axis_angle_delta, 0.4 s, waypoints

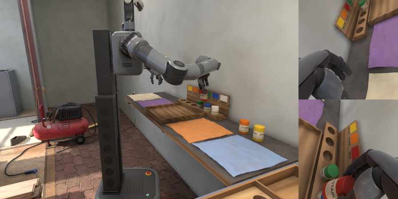R 525 -2 963, 26 -3 -97, 9 100 -1, 37, tips 17 18 124, 26 71 125, 6 70 125, -14 43 56. L 220 519 936, 5 8 -100, -89 46 -1, 54, tips 17 -12 124, 27 -82 125, 6 -82 125, -13 -40 67. Base. Camera 190 -1204 1218, -2 97 -25, 100 2 -1

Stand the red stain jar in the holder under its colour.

right position: -2.7 11.5 -1.1; rotation: 0.03 -0.01 1.00 11.9; gripper: 2.2; thumb: 0.2 1.9 -0.3; index: -0.1 -0.9 -0.2; middle: 0.0 -0.8 -0.3; ring: 0.0 0.0 0.0
left position: 0.0 0.0 0.0; gripper: 5.4; thumb: 0.0 0.0 0.0; index: 0.0 -0.1 0.0; ring: 0.0 0.0 0.0
base: 0.0 0.0 0.0
